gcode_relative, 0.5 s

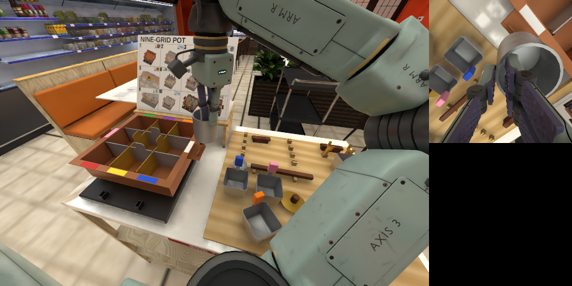R 533 156 1150, 1 2 -100, 61 79 2, 10. Base. Camera 235 30 1343, 71 27 -65, 36 -93 0

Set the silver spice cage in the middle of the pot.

G91 G1 X-18.6 Y114.4 Z3.4 A-0.8 B0.4 C-0.6 S0.0
